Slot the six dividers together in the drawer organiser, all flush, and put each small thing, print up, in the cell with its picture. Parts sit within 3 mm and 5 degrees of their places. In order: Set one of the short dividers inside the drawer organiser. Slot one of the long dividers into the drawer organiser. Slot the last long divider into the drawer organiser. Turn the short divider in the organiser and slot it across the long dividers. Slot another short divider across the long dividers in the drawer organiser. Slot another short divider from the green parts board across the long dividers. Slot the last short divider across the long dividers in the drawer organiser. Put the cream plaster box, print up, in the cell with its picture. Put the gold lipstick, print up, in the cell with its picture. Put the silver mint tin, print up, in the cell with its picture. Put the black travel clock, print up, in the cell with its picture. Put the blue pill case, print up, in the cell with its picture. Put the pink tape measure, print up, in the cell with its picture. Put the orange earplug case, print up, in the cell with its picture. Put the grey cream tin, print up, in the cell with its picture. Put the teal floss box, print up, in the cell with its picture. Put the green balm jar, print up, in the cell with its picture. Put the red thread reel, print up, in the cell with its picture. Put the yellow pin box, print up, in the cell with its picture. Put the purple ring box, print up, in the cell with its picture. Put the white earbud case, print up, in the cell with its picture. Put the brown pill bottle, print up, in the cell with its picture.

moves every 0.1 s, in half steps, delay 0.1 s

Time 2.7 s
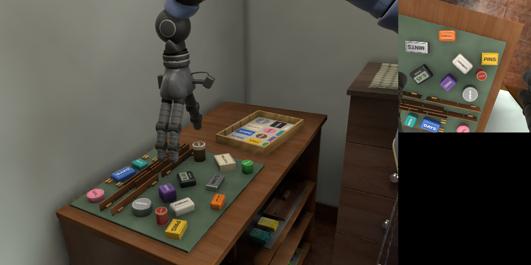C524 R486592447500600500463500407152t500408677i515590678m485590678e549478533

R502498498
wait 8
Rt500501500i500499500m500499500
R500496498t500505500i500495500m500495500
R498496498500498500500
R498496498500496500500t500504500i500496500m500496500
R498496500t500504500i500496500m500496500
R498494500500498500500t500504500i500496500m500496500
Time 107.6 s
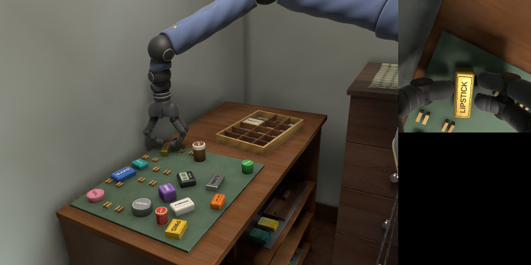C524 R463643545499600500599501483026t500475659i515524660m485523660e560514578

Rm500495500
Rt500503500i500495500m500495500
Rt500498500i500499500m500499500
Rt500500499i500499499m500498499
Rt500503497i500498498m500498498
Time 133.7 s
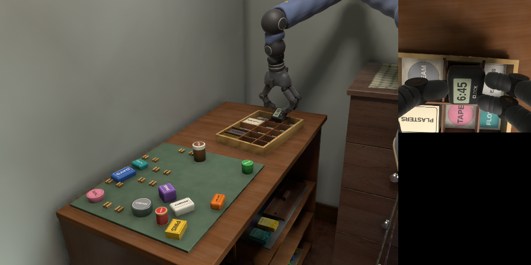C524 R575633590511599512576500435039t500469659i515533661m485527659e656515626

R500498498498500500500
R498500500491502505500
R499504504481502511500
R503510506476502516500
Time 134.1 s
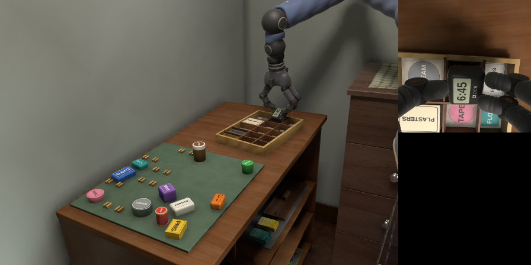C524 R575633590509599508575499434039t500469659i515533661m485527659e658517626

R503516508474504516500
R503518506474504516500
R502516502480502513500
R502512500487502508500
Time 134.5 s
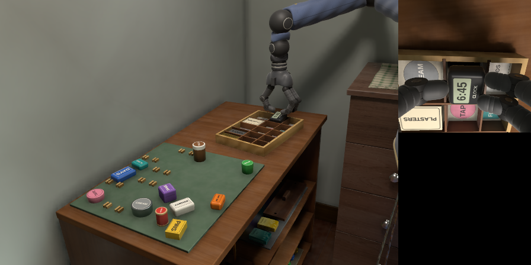C524 R575637591498599490574494433039t500469659i515533661m485527659e675528628

R502506498493500505500
hold
R502498498498500502500
R502496498
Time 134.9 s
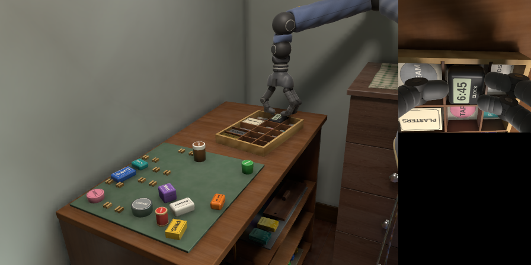C524 R575639591495599485574494434039t500469659i515533661m485527659e682532628

hold
hold
hold
R502502498
R502506498502500502500
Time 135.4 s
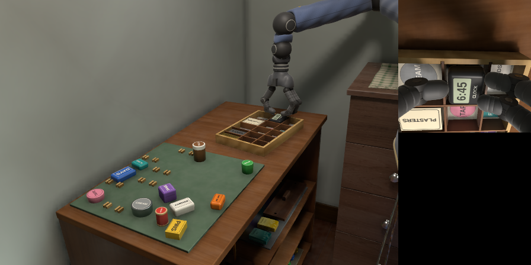C524 R575639591495599485574494433039t500469659i515533661m485527659e682532628

R500506498
R500502498
hold
hold
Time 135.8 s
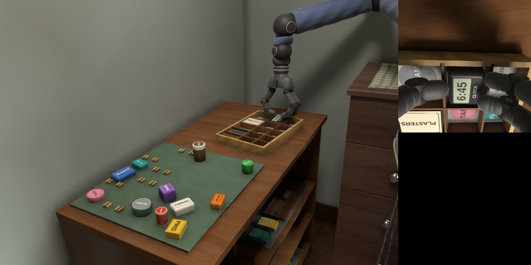C524 R575641591494599485574495433039t500469659i515533661m485527659e682533628

R502496498
hold
Rt500504499i500494498
Rt500501499i500498499
Rt500499500i500501500m500501500
Rt500497500i500502501m500502500
Rt500496500i500504503m500504500
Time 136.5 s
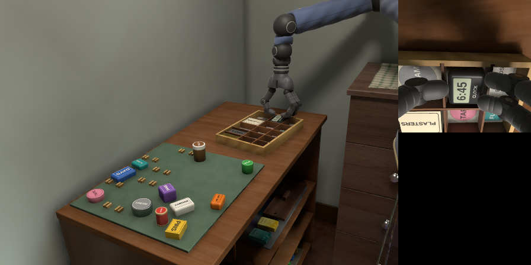C524 R575640591494599485574495433039t500469659i515533661m485527659e682533628

Rt500495500i500503502m500506501
Rt500497500i500500499m500506501
Rm500504502
hold
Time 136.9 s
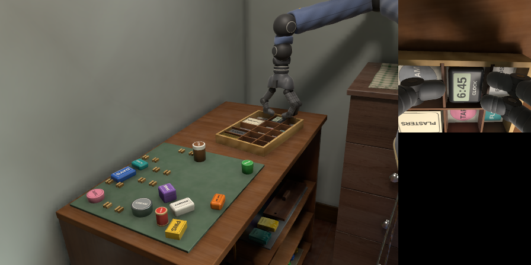C524 R575640591494599485574495433047t500464659i515536663m485532659e682533628

Rm500501501
hold
R502492498
R502488498
R500484498
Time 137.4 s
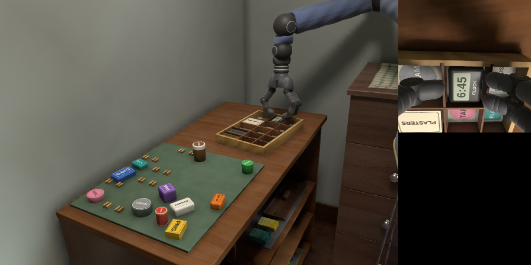C524 R575640591494599485574495433048t500464659i515535661m485534661e683533628

R500482498
hold
hold
hold
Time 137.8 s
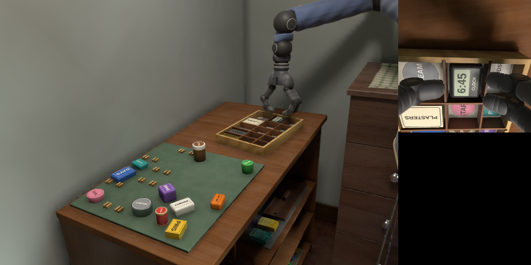C524 R575638592494599485574495433048t500464659i515535661m485534661e683533628

R499488496t500501500i500499500m500499500
R495476493t500503499i500497499m500498499
R482464484t500501500i500499500m500499500e484480500
R468460476t500502499i500498499m500498499e464466499
R447468465502500500500t500499500i500501500m500501500
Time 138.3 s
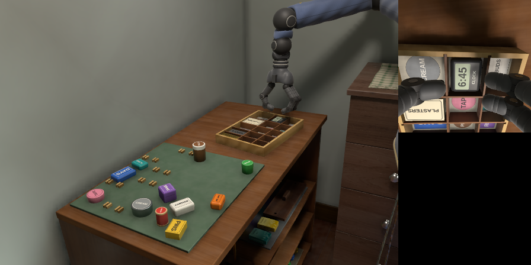C524 R573634590494599485574495433045t500466659i515533660m485533660e681531628

R426484452
R406494439504500499500i500501500m500501500
R393498430504502499500e361450486
R386498425504502499500e353452476
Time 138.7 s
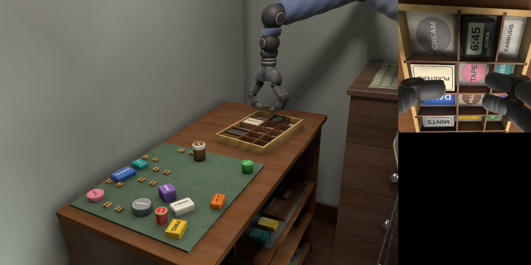C524 R558630581495599487574495433046t500465659i515534660m485534660e662520627

R384496424e354462468
R382496422502500500500e355472462
R380496422504500501500e356478454
R378496420504502501500e357482444
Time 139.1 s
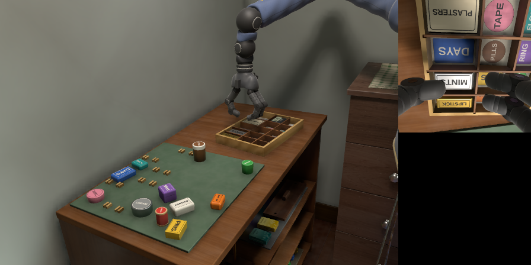C524 R534630566496599489574495433046t500465659i515534660m485534660e629511621

R377496418e362488437
R375496419502500500500
R378496420504500499500
R380496420504502501500
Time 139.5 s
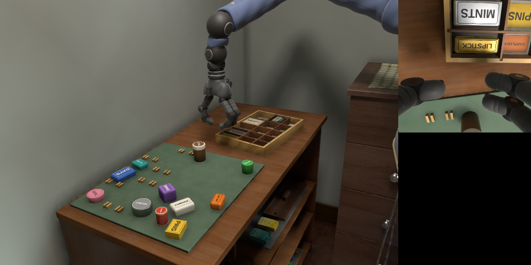C524 R507630549498600492573496432046t500465659i515534660m485534660e598507607

R380496422504502501500e384500411
R380496420504500501500
R379496418504500501500
R378496420504502501500
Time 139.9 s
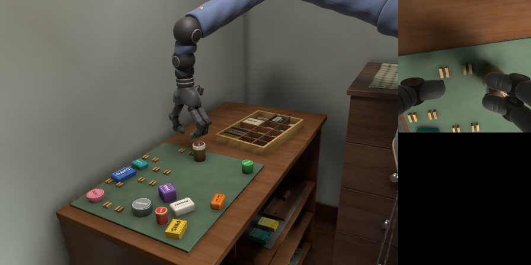C524 R481630533499600495573497432046t500465659i515534660m485534660e572506588

R378498422504502501500e396516379
R380496422506502501500
R389496427
R402496435504500501500
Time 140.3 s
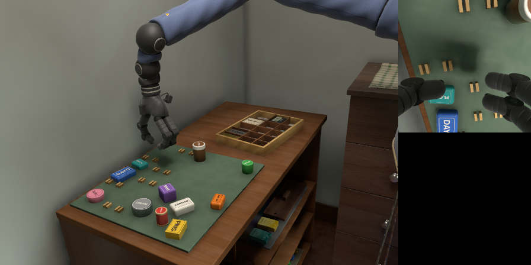C524 R455630517500600497572498431046t500465659i515534660m485534660e550509563

R416498447
R438512460502500502500
R458528474
R476530487502500502500
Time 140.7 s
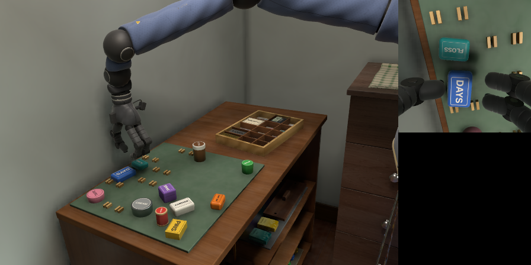C524 R437631505501600499572499431046t500465659i515534660m485534660e537515541

R489522495
R494512501
R496506503500500498500
Rt500498500
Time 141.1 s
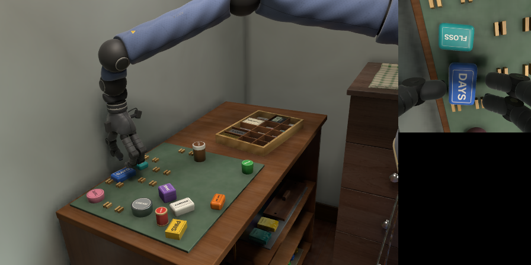C524 R434636502499600500572501430045t500466659i515534660m485534660e534519537

Rt500497500
R499500504
R501506504497498496500
R500516502
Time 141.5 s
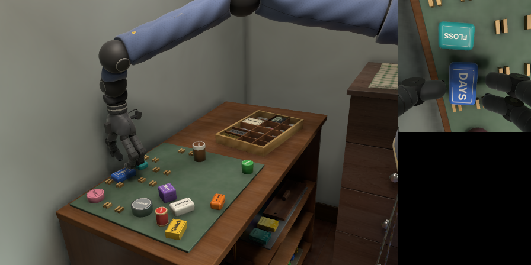C524 R433636502498600501571502430046t500466659i515534660m485534660e534519537

R499526504t500497500
R499528506
R499524508
R501518508
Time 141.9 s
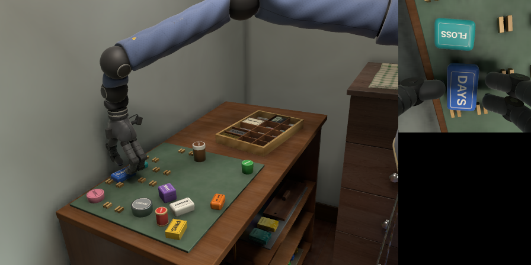C524 R433641502497600501571503430047t500465659i515534660m485534660e534521537

R499510508
hold
R499500506t500498499
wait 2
R501490504497500496500t500498500
